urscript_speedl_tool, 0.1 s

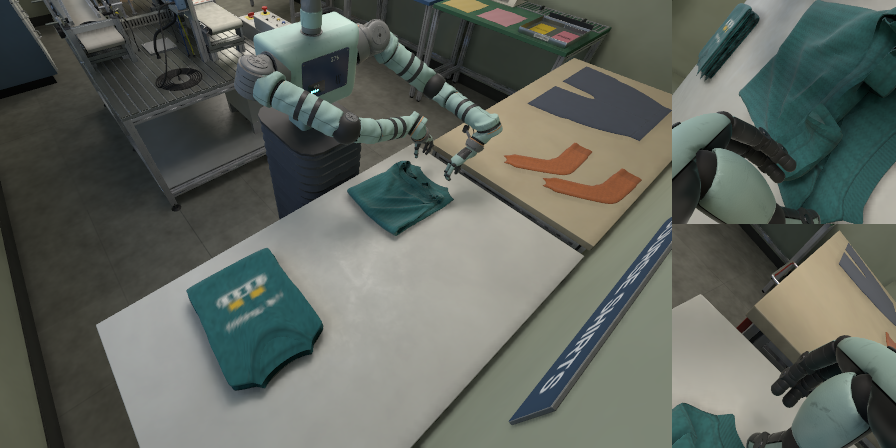R 342 841 1031, 0 100 0, 80 0 60, 33, tips 13 16 105, 18 62 105, 3 62 105. L 438 839 908, 0 100 0, 80 0 60, 33, tips 12 -16 105, 18 -62 105, 3 -63 105. Base. Camera 928, 0 78 62, 100 0 0

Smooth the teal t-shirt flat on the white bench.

speedl(in_tool([-0.004, -0.066, -0.010, -0.12, 0.01, 0.00]), a=5) # right
rq_move(157) # right
set_thumb([0.005, 0.016, -0.001]) # right
set_index([0.001, -0.009, 0.000]) # right
set_middle([0.000, 0.000, 0.000]) # right
speedl(in_tool([0.007, -0.071, -0.011, -0.12, 0.00, 0.00]), a=5) # left
rq_move(158) # left
set_thumb([-0.005, -0.010, 0.000]) # left
set_index([0.000, 0.010, 0.000]) # left
set_middle([0.000, 0.015, 0.000]) # left
set_base([0.000, 0.000, 0.00])
